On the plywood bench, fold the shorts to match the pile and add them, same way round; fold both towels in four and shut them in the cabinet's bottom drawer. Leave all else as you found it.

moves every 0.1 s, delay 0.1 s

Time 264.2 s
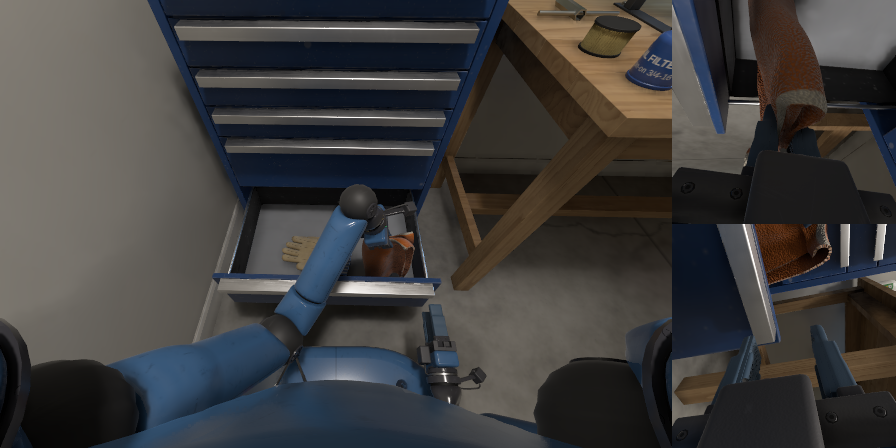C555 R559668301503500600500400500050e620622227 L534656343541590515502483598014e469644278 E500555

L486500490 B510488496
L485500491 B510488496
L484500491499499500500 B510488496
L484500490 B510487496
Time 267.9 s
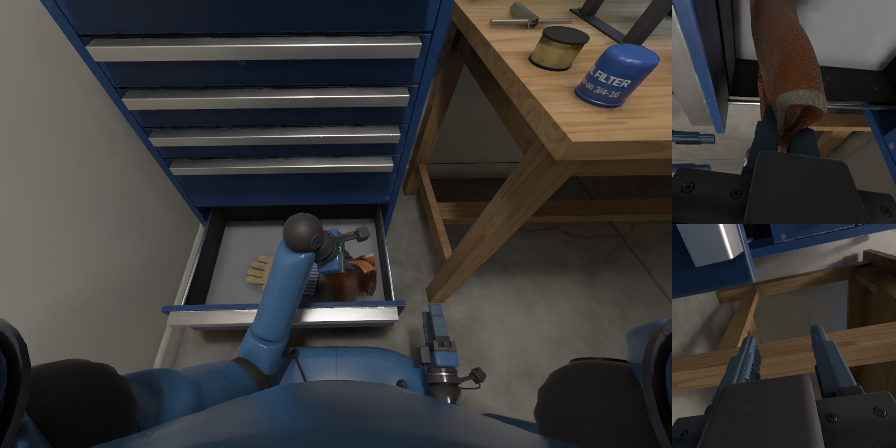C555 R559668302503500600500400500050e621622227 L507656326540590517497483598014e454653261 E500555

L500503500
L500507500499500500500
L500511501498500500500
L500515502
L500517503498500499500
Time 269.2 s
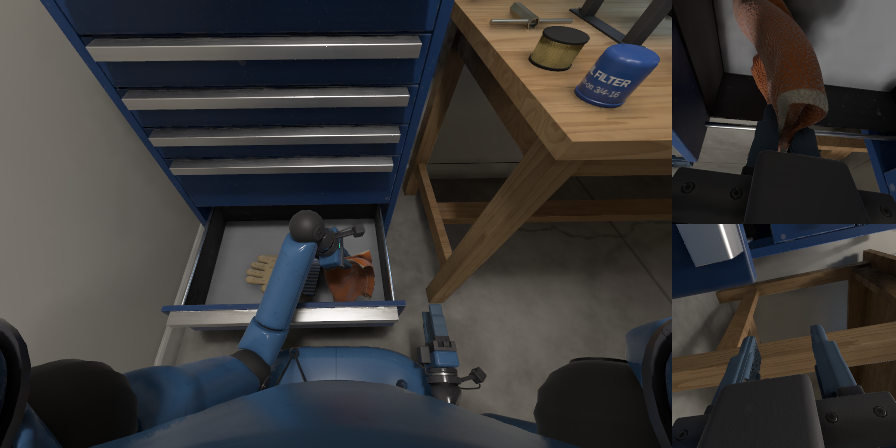C555 R559668302503500600500400500050e621622227 L507672336540591510497491600014e454652264 E500555

L500510515498500500500
L500511514498500500500
L499511515498499500500
L499512515498499500500
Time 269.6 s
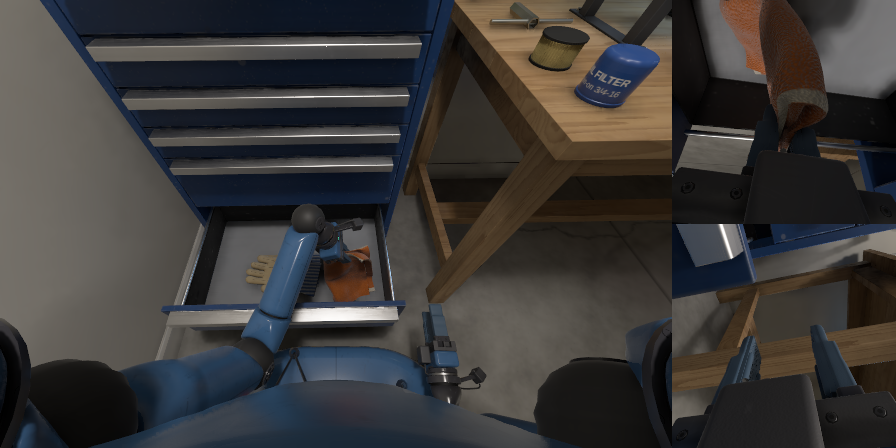C555 R559668302503500600500400500050e621622227 L507677343540591507497493600014e455651269 E500555

L499512514498500500500
L499513514498500500500
L500513514497500500500
L500513513
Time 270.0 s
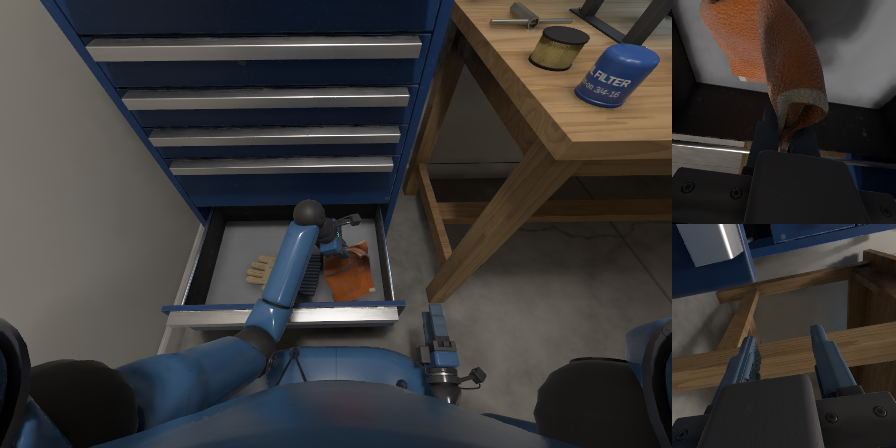C555 R559668302503500600500400500050e621622227 L507683350540591505496496600014e456649274 E500555

L499513513498500499500
L499513513498500499500
L500513513498500500500
L499514512498500500500
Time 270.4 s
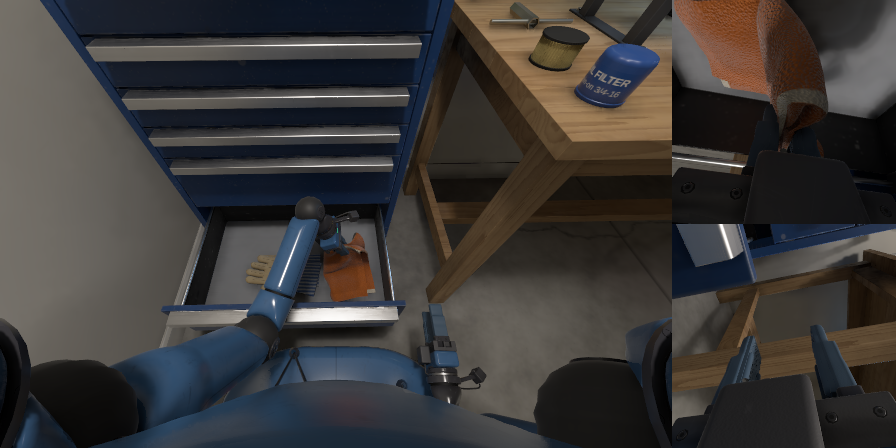C555 R559668302503500600500400500050e621622227 L506689356541591502497500600014e457647280 E500555

L499515512498500500500
L499515511498500500500
L500515511498500500500
L500515511498500500500
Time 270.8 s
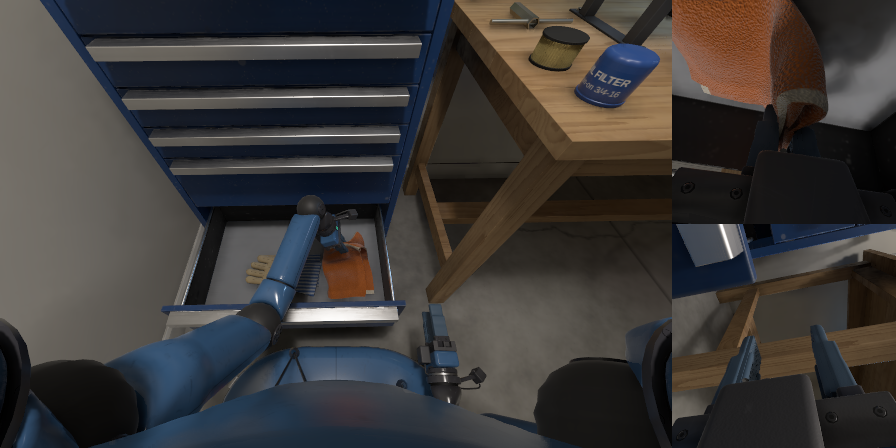C555 R559668302503500600500400500050e621622227 L506696361541591499497502600014e458644285 E500555

L499515511498500500500
L499516510497500500500
L500516509
L500514508498500500500
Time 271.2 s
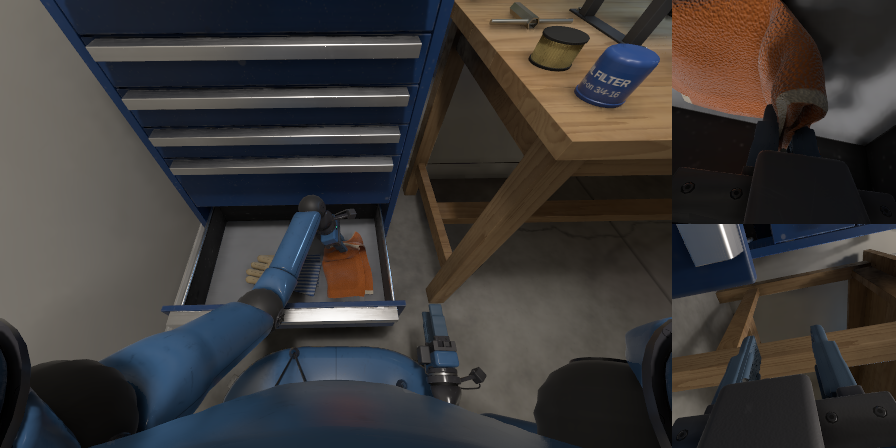C555 R559668302503500600500400500050e621622227 L506703366541591496497506600014e459640292 E500555

L499513507498500500500
L499510506498500500500
L500507503
L500503501
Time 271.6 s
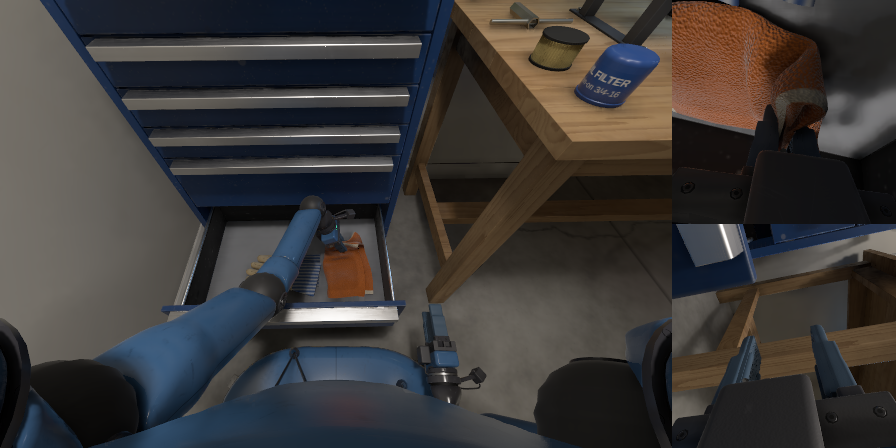C555 R559668302503500600500400500050e621622227 L506709369541591494497508600014e461635299 E500555

hold
hold
hold
L500500501500500500500
L500500503501500500500
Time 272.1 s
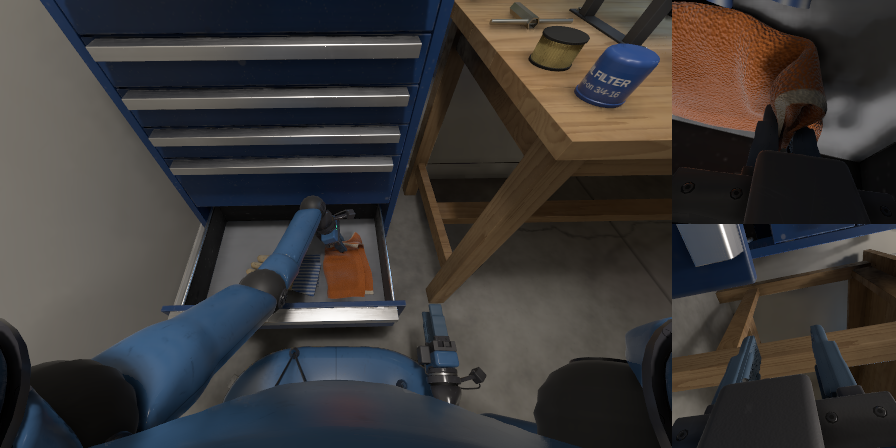C555 R559668302503500600500400500050e621622227 L506710370541591494497508600014e461634300 E500555

L500500505502500500500
L500501506502500499500
L500501507503500499500
L499501508504500499500
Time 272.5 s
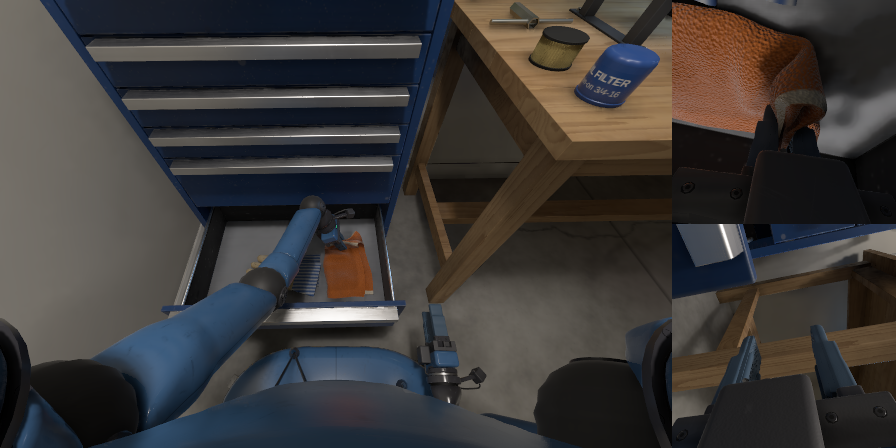C555 R559668302503500600500400500050e621622227 L506711372542591497497505600014e461634300 E500555

L499501509504500499500
L500500509503500499500
L500500508503500499500
L500500507503500499500
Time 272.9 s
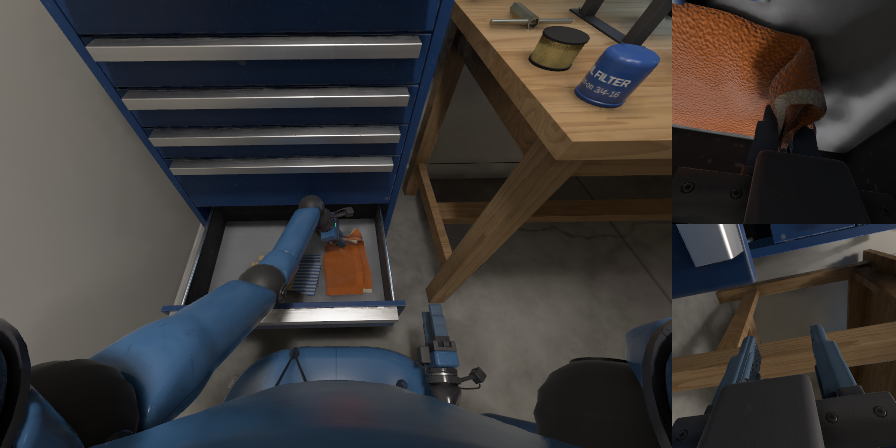C555 R559668302503500600500400500050e621622227 L506711376543590501497500600014e461633302 E500555

L500501505503500500500
L500500504503500500516
L500500503
L499500502502500500540
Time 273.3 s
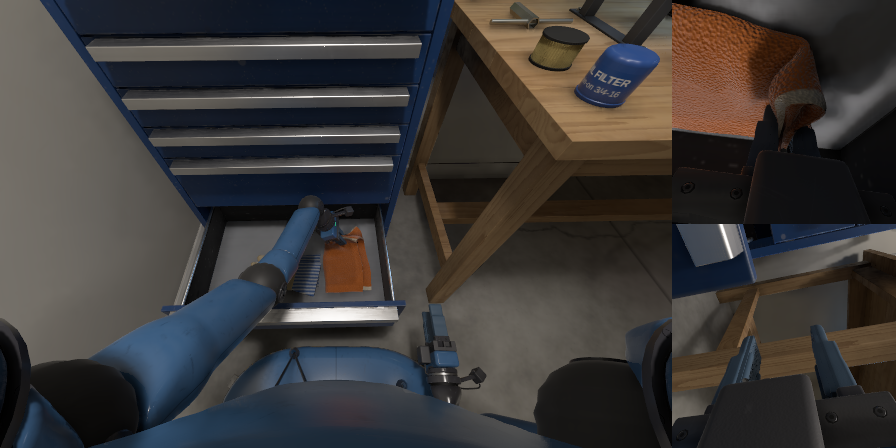C555 R559668302503500600500400500050e621622227 L506711378544590505497496600014e461632302 E500555

L499499503502500500540
L500499504503500500540
L500499505504500500540
L500500504504500500500
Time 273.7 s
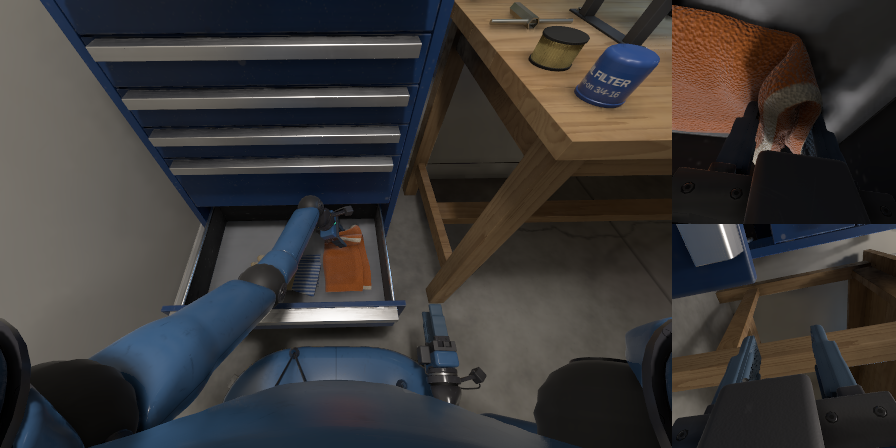C555 R559668302503500600500400500050e621622227 L506711379544590508497493600053e460633302 E500555

L500499504504500500500
L500499503503500500500
L500500502
hold
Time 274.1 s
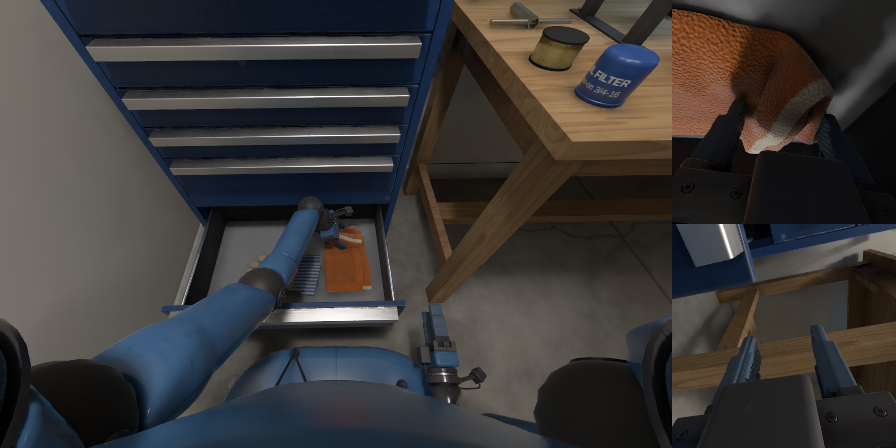C555 R559668302503500600500400500050e621622227 L506711381544589512497488599071e460634300 E500555

hold
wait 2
L500500499500500502500
L501500498501499503500
L502500497501499505500
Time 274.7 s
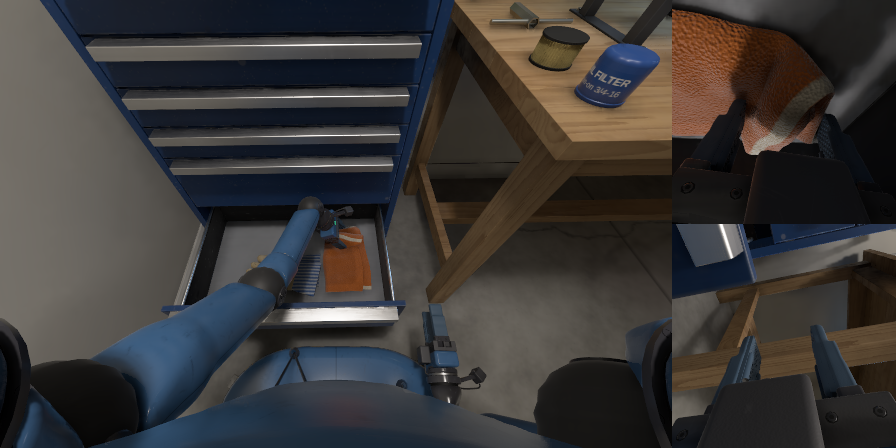C555 R559668302503500600500400500050e621622227 L506711381543590512497488599071e460634300 E500555

L502500497501499507500
L502499497501499508500
L501499497502499509500
L501499499503499508500
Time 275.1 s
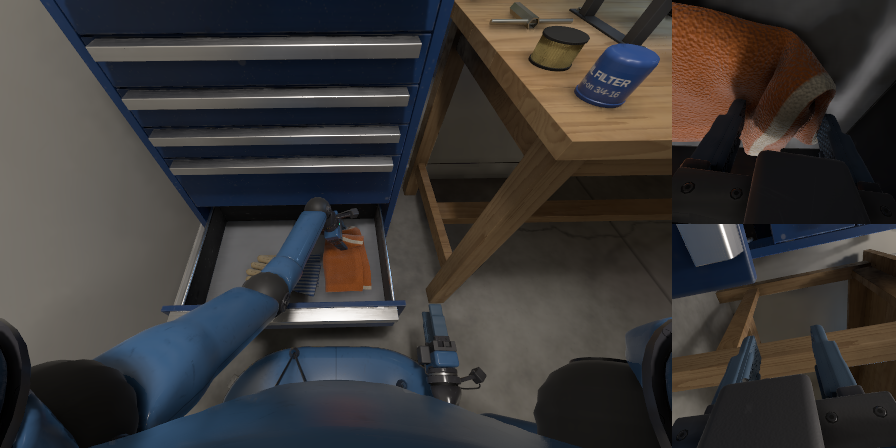C555 R559668302503500600500400500050e621622227 L506711380534593514497486599071e462635298 E500555

L500499501505499505500
L501497504507499503500
L501497506509500501500
L501496508509500500500
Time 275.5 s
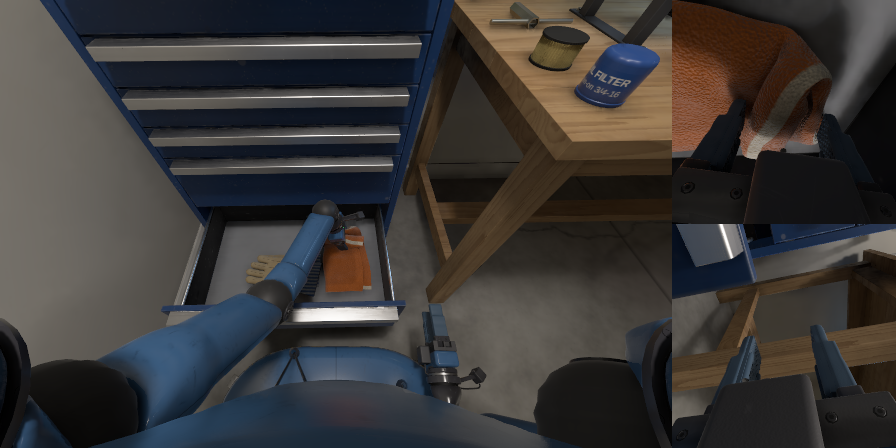C555 R559668302503500600500400500050e621622227 L507710380525594522496478598071e464637294 E500555

L500496509509500500500
L500496510510500500500
L501497510510500500497
L501496510509500500500
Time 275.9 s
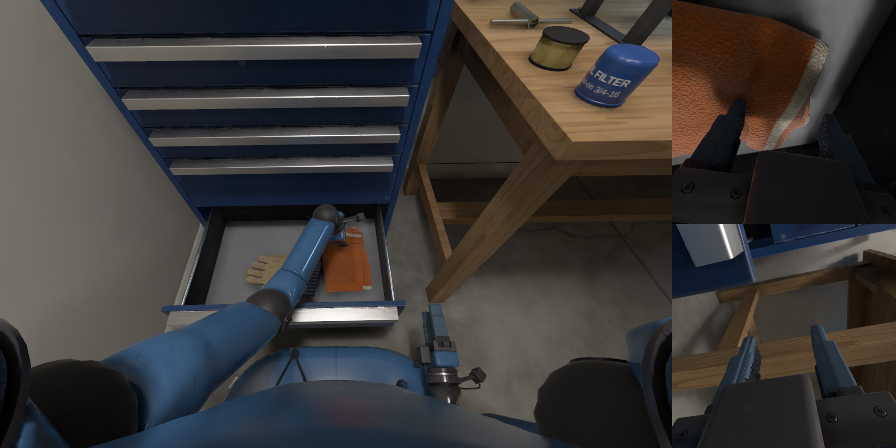C555 R559668302503500600500400500050e621622227 L507708384525590535497464593071e463640290 E500555

L501497509509501499500
L501497510510501498500
L501497511510501498500
L501497511509501499496
